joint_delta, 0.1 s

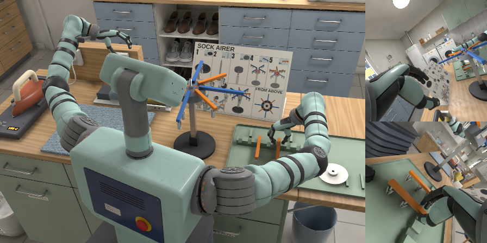R joints 66 42 -45 52 138 -108 -53, 562 -217 937, -1 0 -100, -24 97 0, 20, tips 12 23 104, 20 56 105, 5 55 105. L joints 57 75 -13 56 164 -110 -5, 516 427 1215, 4 -54 -84, -64 64 -43, 48, tips 13 -9 104, 18 -70 105, 3 -70 105. Torso joints 281. Base. Camera -454 -434 1879, 65 41 -64, 48 -87 -7

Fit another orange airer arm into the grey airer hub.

R496499501501495505496499t500500500i500500500m500500500 L500500500500500500500501t500500500i500500500m500500500
